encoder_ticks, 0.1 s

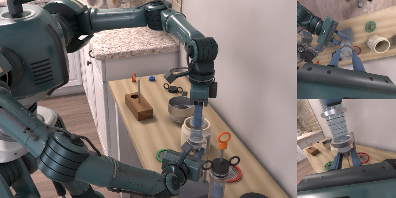R joints 77 20 -121 67 -138 -40 -142, 543 54 164, 17 98 -14, 98 -17 0, 26. L joints 98 15 -96 70 -81 88 63, 543 53 280, 1 0 -100, -15 99 -1, 35. Torso joints 455. Base. Camera 687 -806 847, -28 82 -51, 95 32 0
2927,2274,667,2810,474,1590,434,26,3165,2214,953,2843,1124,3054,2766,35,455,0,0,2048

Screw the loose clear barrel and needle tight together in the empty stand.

2927,2275,668,2811,474,1590,434,26,3171,2213,944,2841,1137,3050,3078,25,455,0,0,2048
